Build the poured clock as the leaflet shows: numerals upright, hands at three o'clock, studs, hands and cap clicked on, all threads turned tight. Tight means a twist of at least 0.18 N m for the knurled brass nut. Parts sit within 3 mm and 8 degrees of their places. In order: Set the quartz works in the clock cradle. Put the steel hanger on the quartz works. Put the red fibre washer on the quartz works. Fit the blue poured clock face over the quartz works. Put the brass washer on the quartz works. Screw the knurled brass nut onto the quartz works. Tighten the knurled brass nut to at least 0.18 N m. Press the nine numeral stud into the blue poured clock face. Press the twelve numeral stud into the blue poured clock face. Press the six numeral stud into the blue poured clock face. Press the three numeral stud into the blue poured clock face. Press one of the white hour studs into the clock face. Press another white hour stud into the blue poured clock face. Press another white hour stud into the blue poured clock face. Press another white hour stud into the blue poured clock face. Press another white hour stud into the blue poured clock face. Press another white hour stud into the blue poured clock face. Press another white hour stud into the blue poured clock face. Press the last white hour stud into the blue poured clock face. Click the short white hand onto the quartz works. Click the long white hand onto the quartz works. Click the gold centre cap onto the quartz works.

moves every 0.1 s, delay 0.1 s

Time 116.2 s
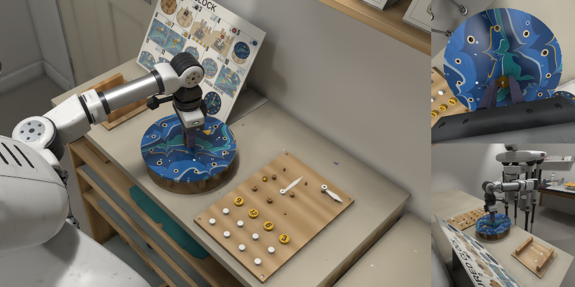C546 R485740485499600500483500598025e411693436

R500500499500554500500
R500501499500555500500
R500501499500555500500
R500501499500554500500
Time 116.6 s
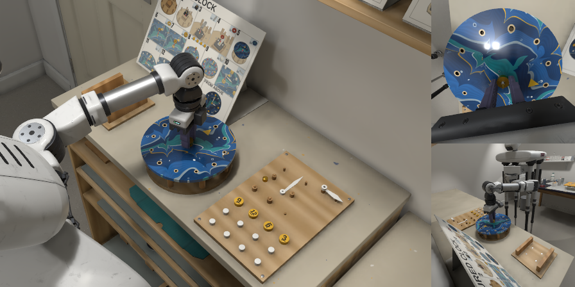C546 R485740485499600500559500581025e411695437

R500501500500554500500
R500501500500554500500
R500501500500554500500
R500500500500555500500
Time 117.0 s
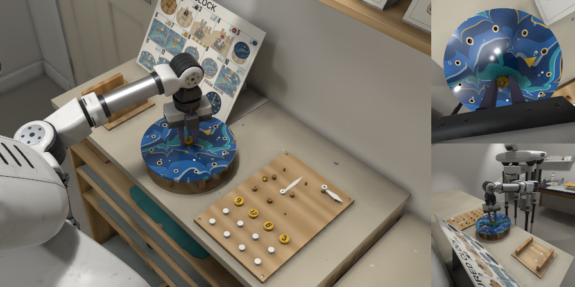C546 R485740485499600500599501514025e411696437

R500500500500555500500
R500500500500554500500
R500500500500550500500
R500500500500532500500
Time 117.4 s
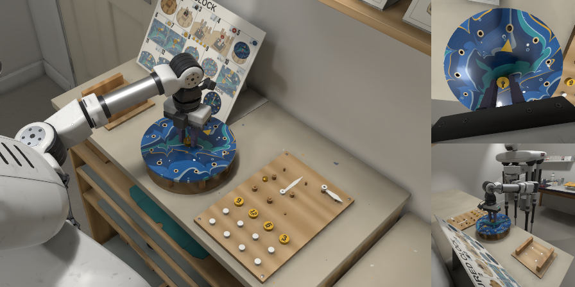C546 R485740485499600500576501435025e411698437

R500500500500512500500
hold
hold
R500500500500500500510
R500500500500500500507
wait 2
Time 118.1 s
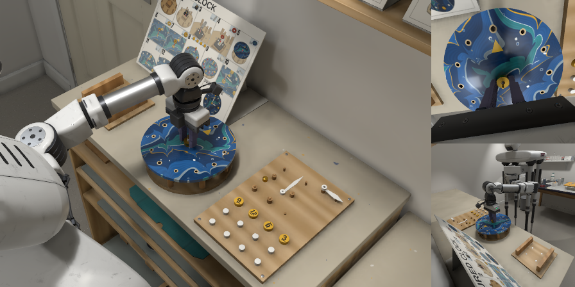C546 R485740485499600500573501432025e411698437

hold
hold
R500500500500497500500
R500500500500478500500e501503501
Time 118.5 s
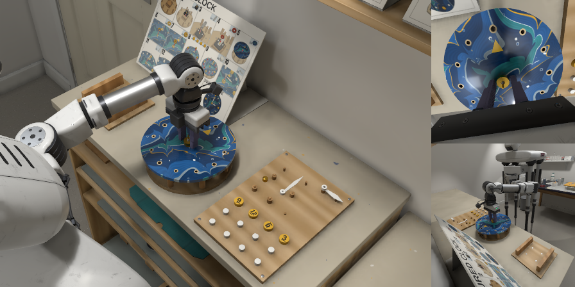C546 R485740485499600500573501432032e411698437

R500500499500457500500
R500501499500447500500
R500500500500446500500
R501500500500446500500
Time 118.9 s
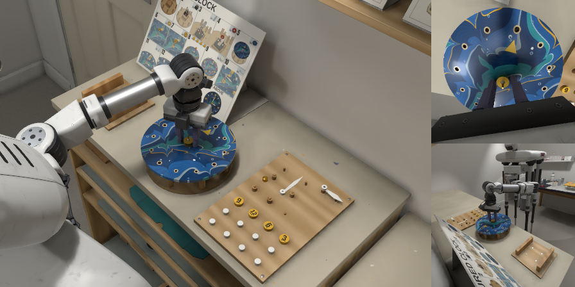C546 R485740485499600500599501487032e411697437

R501500500500446500500
R500500501501446500500
R500500501501446499500
R500500500500445499500
